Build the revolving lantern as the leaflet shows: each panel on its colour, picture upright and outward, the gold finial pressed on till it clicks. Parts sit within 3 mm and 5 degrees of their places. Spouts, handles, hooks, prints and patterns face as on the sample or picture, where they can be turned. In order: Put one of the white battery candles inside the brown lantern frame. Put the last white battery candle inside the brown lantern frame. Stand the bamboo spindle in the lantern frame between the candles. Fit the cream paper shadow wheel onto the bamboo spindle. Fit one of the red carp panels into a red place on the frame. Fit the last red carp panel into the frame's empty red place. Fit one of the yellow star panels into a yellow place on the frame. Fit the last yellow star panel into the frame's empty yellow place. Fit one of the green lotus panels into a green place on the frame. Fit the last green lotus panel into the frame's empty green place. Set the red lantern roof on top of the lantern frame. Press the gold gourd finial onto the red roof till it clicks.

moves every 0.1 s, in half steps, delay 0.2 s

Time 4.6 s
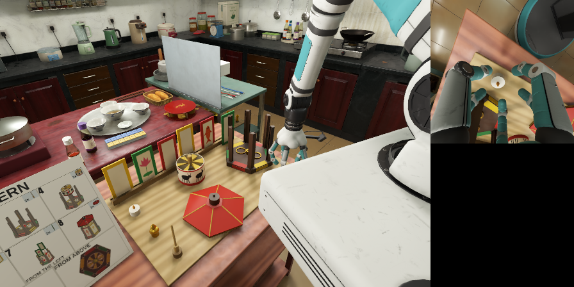C534 R562640424501600495407499463068t500458647i539487647m524534646r476534647l461487647e565484387

hold
Rt500503500m496495502
Rm495492500
Rm494491499
Rm494491498
hold
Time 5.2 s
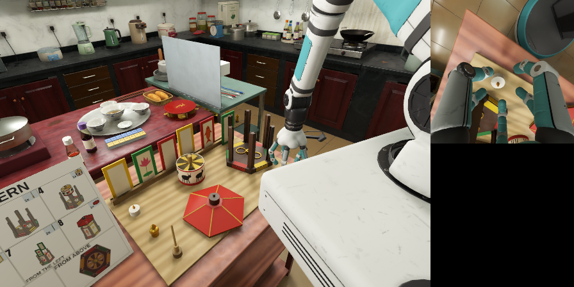C534 R562640424501600495407499463061t500461647i544485647m519527648r475534647l461487647e565484387

hold
hold
hold
R500512498
R500526498
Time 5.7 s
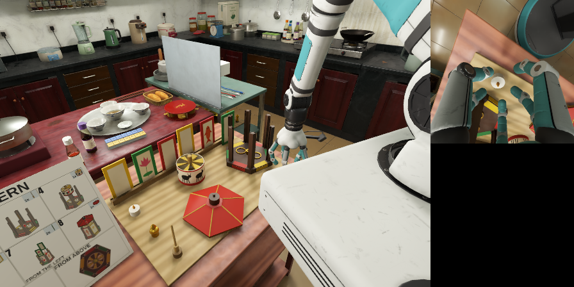C534 R562640424501600495407499463055t500461647i544485647m515520647r475534647l461487647e565484387

R500534500
R502534500
R502532498
R500526498
R500514498
